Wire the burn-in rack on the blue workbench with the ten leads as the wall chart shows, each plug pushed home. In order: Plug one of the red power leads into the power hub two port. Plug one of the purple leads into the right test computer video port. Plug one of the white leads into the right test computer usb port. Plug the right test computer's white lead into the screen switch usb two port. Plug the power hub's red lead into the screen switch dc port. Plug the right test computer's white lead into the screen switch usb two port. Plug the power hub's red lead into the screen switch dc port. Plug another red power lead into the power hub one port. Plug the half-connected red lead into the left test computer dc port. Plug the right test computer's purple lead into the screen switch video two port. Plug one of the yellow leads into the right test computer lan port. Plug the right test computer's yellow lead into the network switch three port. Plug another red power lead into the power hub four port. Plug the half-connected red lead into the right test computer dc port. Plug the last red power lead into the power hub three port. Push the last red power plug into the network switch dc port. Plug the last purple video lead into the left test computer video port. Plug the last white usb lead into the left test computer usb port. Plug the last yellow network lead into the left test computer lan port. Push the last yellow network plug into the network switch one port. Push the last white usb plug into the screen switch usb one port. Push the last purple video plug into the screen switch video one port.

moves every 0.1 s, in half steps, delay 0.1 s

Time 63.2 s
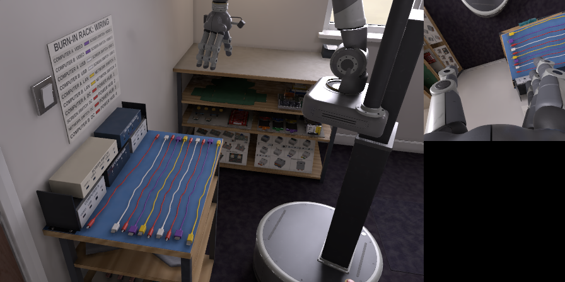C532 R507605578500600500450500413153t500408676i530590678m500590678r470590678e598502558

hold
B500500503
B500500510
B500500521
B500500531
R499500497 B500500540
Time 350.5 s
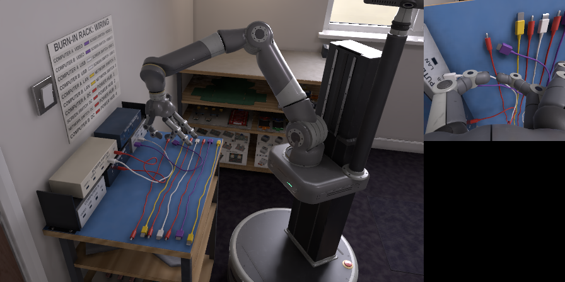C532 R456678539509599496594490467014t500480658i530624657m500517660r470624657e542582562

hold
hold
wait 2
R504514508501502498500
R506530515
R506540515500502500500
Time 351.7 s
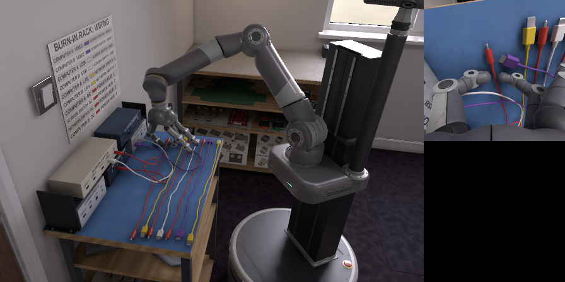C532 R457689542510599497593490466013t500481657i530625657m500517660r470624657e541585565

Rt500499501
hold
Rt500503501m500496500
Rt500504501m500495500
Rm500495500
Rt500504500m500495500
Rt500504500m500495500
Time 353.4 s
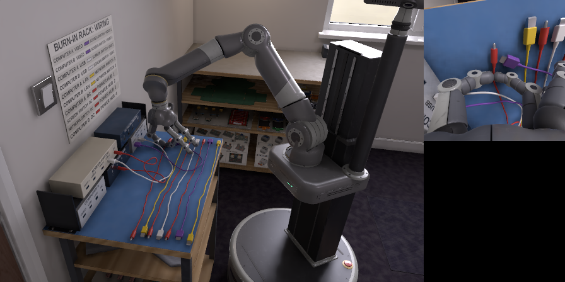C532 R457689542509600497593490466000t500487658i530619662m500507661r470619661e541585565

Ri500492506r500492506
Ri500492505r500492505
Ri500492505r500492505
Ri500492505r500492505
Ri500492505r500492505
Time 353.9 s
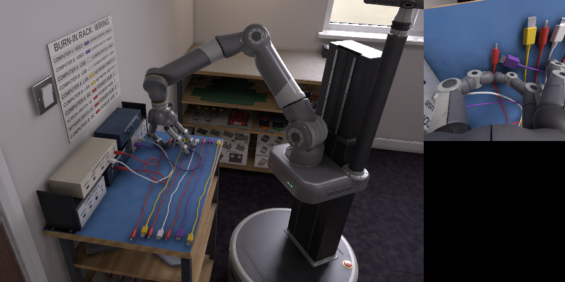C532 R457689542509599497593490465000t500487658i530609669m500507661r470607669e541585565

R502500501i500492505r500492505
R500480500i500492505r500492504
R498456499i500492504r500491504
R500434500r500494503
R505428504i500497501e522488505
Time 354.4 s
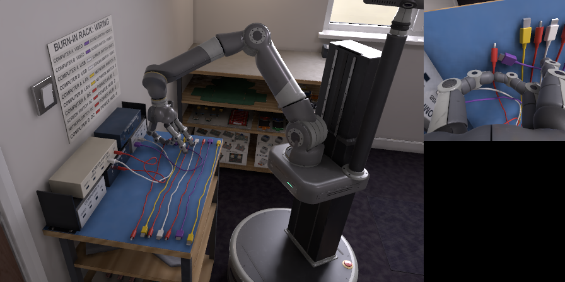C532 R457682542510599496593490466000t500487658i530599675m500507661r470597675e543582563

R518442521499502497500i500496501r500498501e529508541
R534462543e535524566
R548488558499502496500i500498501e542532577
R551512561499504496500e541534573
R538536551497502495500e527532553
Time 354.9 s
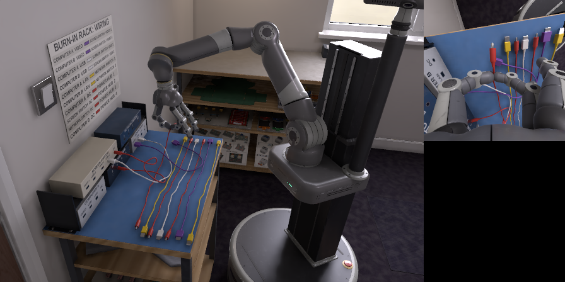C532 R467672553511599496592488464000t500487658i530595676m500507661r470594676e554587579

R521552539e510528535
R509558530e500524525
R508554528e497522520
R506538527e501516515
R504520527e505510510
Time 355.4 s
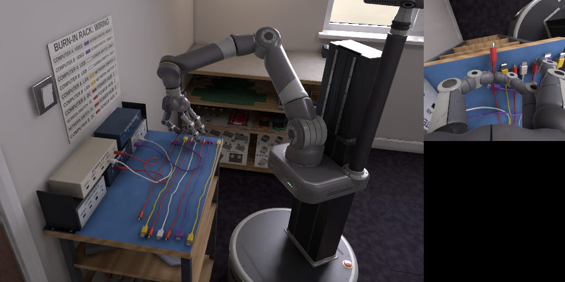C532 R470685561513599495592486464000t500487658i530595676m500507661r470594676e555594586

R503508518
hold
hold
hold
R500500500502500501500
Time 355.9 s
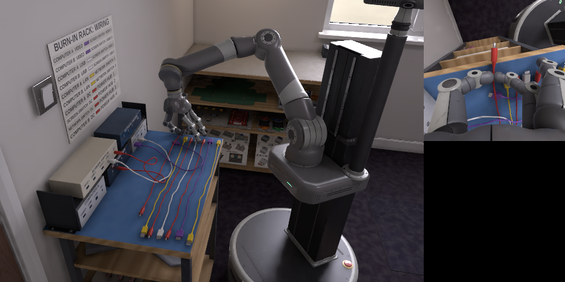C532 R471687564513599494592486464000t500487658i530595676m500507661r470596676e556594587

hold
hold
hold
Rt500503498i500505497m500494495r500504498
Rt500498499i500517491m500502497r500517490
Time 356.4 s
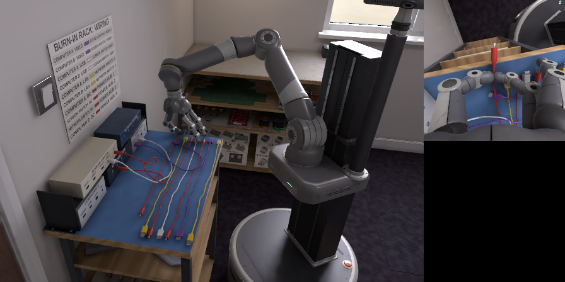C532 R471687564513599495592486463000t500487658i530595676m500507661r470596676e556594587

Rt500494500i500522487m500509499r500524485
Rt500493500i500520487m500510499r500517489
Ri500515489m500508501r500511492
Rr500507494
Rt500499500i500505496r500506495
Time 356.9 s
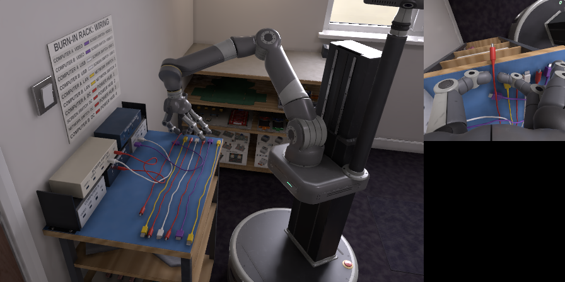C532 R471687564513599495592486464013t500481658i530622660m500517660r470619661e556594587

Rr500504497
R500482500e503502505
R501460498e507520523
R500442500500504500500e510536535
R499436502500510500500e507542536
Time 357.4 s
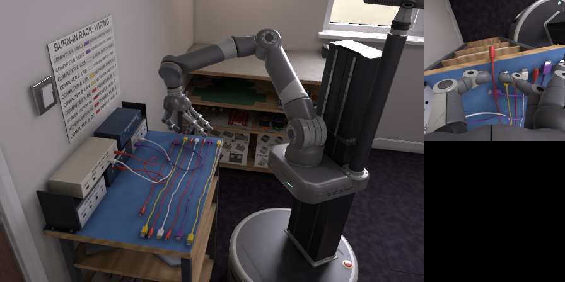C532 R471681564513599495592487463014t500480658i530624658m500517660r470625657e557598591

R501450504500534500500e510530527
R503472509502562501500e518514516
R505486510502578501500e525506515
R503494509503584503500e527504513
R503498511503584503500e528502511
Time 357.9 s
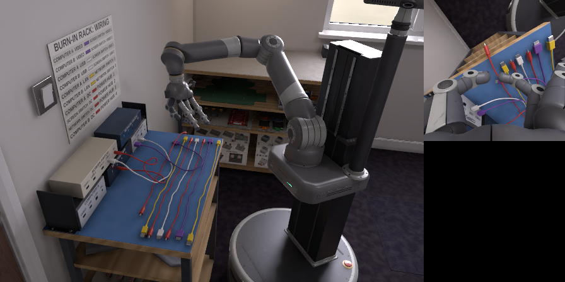C532 R471671566507599491563489423014t500480658i530624658m500517660r470624657e563602596

R505496510504584501500e527500509
R505494510504584501500e525498506
R503496511504584501500e522496503
R503496511504584501500e519494500
R503496509503584499500e515492499
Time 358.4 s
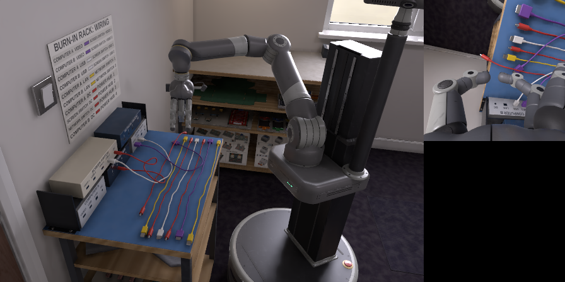C532 R472670569499600493487493401014t500480658i530624658m500517660r470624657e569601598

R503496509503584499500e511490497
R503498509503584499500e508488494
R503496509503584497500e506488494
R503496509503584497500e501488492
R503498511501584496500e501488492
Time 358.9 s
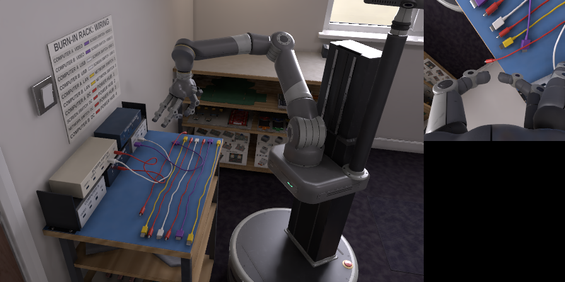C532 R473669572497600498418496442014t500480658i530624658m500517660r470624657e571598596

R503498511501582496500e499490491
R501498509501578496500e496492492
R502502507501572498500e497494495
R502514507501548498500
R501528503500520500500
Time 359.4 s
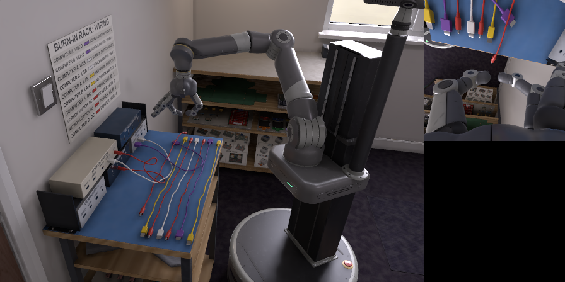C532 R473670575500600500401500512014t500480658i530624658m500517660r470624657e570596594

R498524499
R500510500
hold
hold
hold
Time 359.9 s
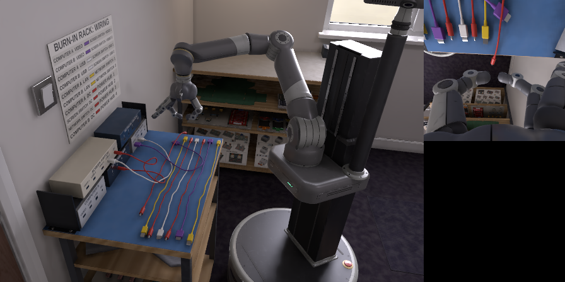C532 R473673575500600500401500516014t500480658i530624658m500517660r470624657e570598595

Rt500495506m500506505
Rt500476518m500525517
Rt500452521m500552520
Rt500438512m500560511
Rt500450502m500542502
Rm500525496
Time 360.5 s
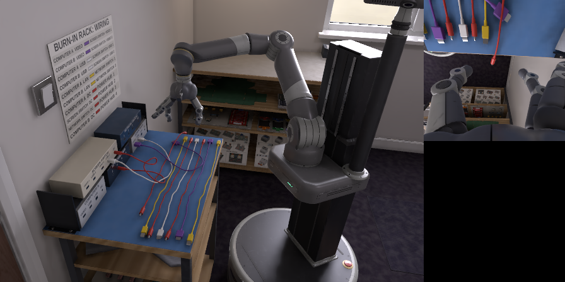C532 R473673575500600500401500516136t500421680i530624658m500580680r470624657e570598595

Rt500486496
hold
Rt500500499m500498500
Rt500509499m500488500
R500502500503500499500t500511500m500488500
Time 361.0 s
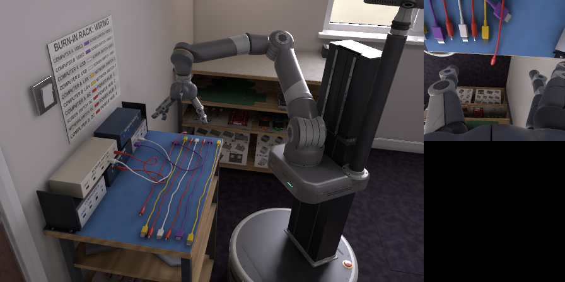C532 R473673575500600500401500516150t500412676i530624658m500585679r470624657e570598595

R501504498504500499500t500511499m500489499
R501504498506502500500t500509500m500489500
R501504498506502500500t500507500m500488500
R499506496506500500500t500506500m500488500
R499506496506500500500t500506500m500488500
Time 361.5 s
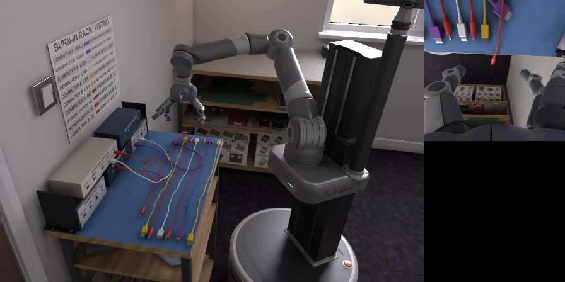C532 R473675575500600506401499517117t500426676i530624658m500565678r470624657e569596594

R501506498508500501500t500507499m500488500
R501506498508500501500t500508499m500488500
R501506498508502501500t500509499m500488500
R501508498508502501500t500509500m500488500
R501510496510502501500t500510500m500488500e493498496
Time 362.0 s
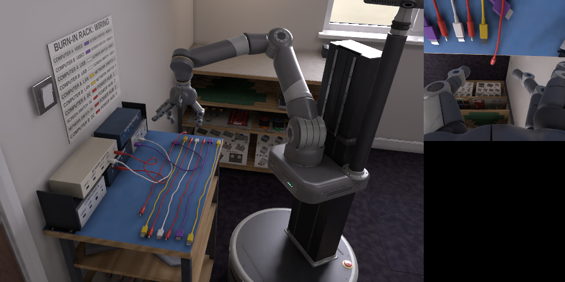C532 R473677574500599513402497518088t500437676i530624658m500547678r470624657e568594592

R499508496510500501500t500510500m500488500
R499508496510500501500t500510500m500488500
R501508496511502499500t500510500m500488500
R501506496509502499500t500512500m500488500
R501506498508500501500t500512500m500489500
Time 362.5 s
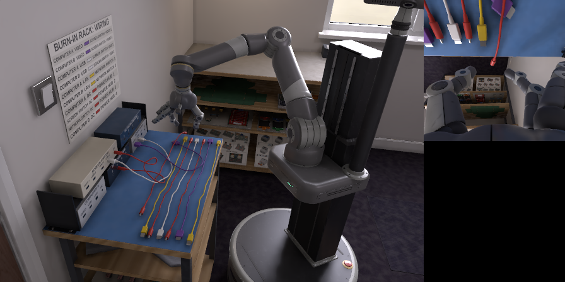C532 R473679574500597523402495519055t500451676i530624658m500529678r470624657e565592589

R501508498508500501500t500512500m500495500
R499506497506502500500t500512500m500496500
R499504497506502500500t500512500
R501504498506500500500t500512500m500498500
R501504498504500499500
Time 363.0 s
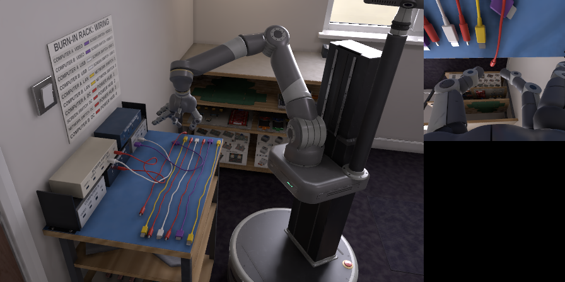C532 R473681573500596529402494519031t500468676i530624658m500522678r470624657e563591587

R501504498504500501500t500506498i500499501m500488496r500498502
R501504498504500501500t500502500i500501499m500499500r500501500
Rt500505499i500500499m500495498r500499500
R500502500503502499500t500513496i500497502m500485494r500496503
Rt500502500i500502498m500504501r500500499
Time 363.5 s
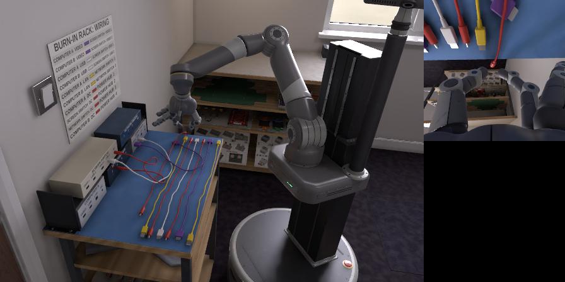C532 R474682573500595532402493520013t500477674i530620661m500513675r470620661e562590586

Rt500499501r500505496
R500500500i500505496r500509492
Ri500505496r500505496
Rt500499501r500504496
Rr500502498
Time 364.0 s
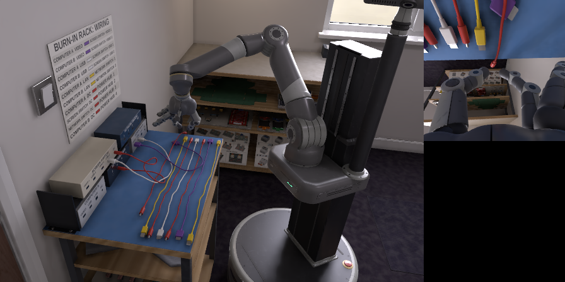C532 R473682573500595532402494520021t500476676i530623659m500521678r470624658e562590586

Rr500501499
hold
hold
R499510497
R499524496497498501500
R497530495495498503500e496522520
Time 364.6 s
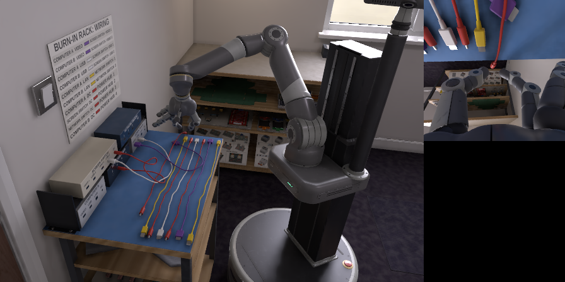C532 R473684572500595532402493519022t500476676i530623659m500521678r470625657e561591587

R499528496496500501500e496522518
R499518496
hold
hold
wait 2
Rt500505500m500496500
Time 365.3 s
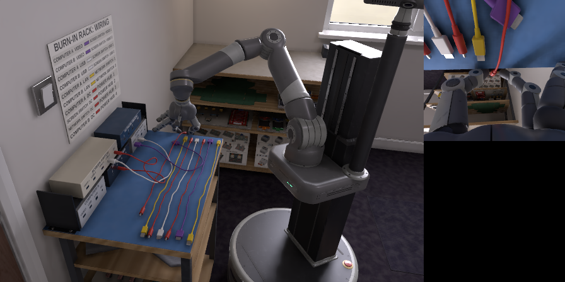C532 R473688572500596530402494519021t500476676i530623659m500521678r470625657e560594589

hold
Rt500505500m500496500
R499500497499500502500t500506500m500496501
Rt500506500m500496501
Rt500506500m500495500
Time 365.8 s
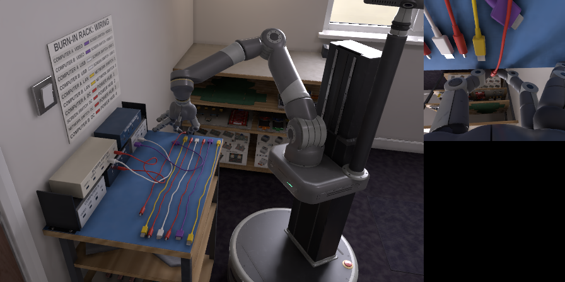C532 R473688572499596529402493519011t500482677i530623659m500516679r470625657e561594589

Rt500502499m500498499
Rt500512494i500500499m500482491r500497502
Rt500525487i500497503m500463478r500494505
Rt500537478i500494505m500449464r500493506
Ri500493506r500492506
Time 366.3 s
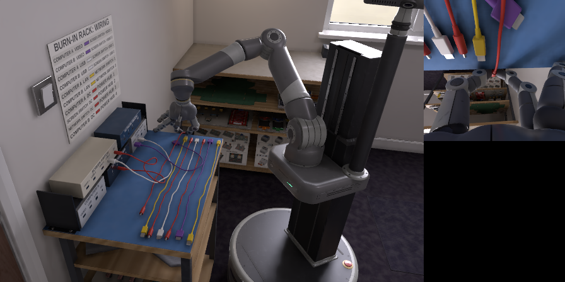C532 R473688572499596529402493519005t500484675i530619662m500512677r470620661e561594589

Ri500492506m500451465r500492506
Ri500492506r500492506
Rt500535479i500493505r500492505
Ri500494504r500492505
Ri500509493r500513490
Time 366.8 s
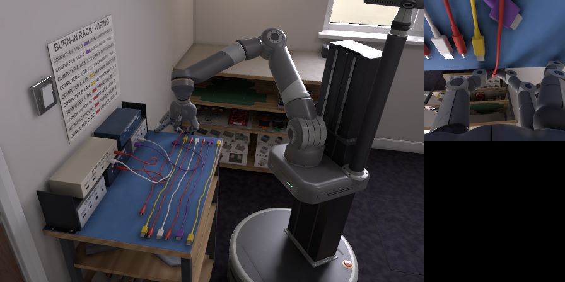C532 R473688572498596529402492519005t500485675i530613667m500512677r470607670e561594590

Ri500514488r500518486
Ri500515487r500517487
hold
Ri500502498
Ri500498501
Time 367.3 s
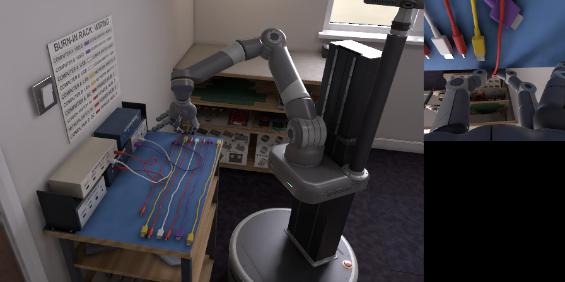C532 R473688572499596529402493519004t500485675i530624657m500512677r470627655e561594589

Ri500498502
hold
hold
hold
R499478496501500498500
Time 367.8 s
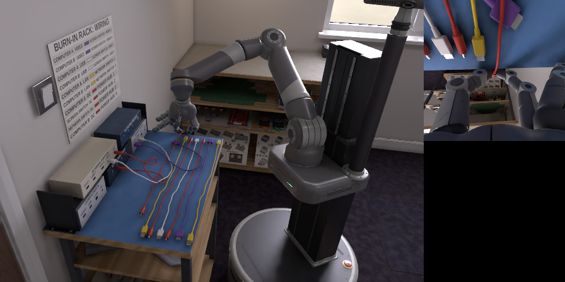C532 R473688572499596529402493519004t500485675i530622660m500512677r470626655e561594589

R500452494503500497500
R499430491505500497500e508466471
R497418491505500497500e509462467
R495408484506494496500e508456458
R490402472506486496500e504456451
